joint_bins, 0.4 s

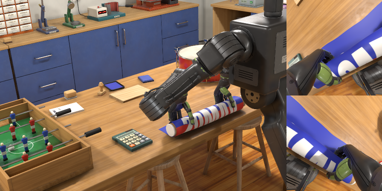R joints 36 37 -64 114 44 -93 64, 329 -117 41, -52 0 -85, 85 1 -52, 54, tips 15 8 124, 21 77 125, 4 77 125, -13 78 122, -27 77 109. L joints 38 39 -66 114 45 -92 65, 334 135 40, -52 1 -85, -85 -2 52, 54, tips 14 -7 124, 21 -76 125, 4 -77 126, -13 -78 122, -28 -77 109. Torso joints 456. Base. Camera -843 1207 851, 75 -54 -39, -60 -79 -6

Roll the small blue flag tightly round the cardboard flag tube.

132 126 130 125 137 121 126 106 128 128 128 128 128 128 128 128 128 128 128 128 128 128 128 131 127 131 126 137 123 125 104 128 128 128 128 129 128 128 128 128 128 128 128 128 128 128 128 128 128 128
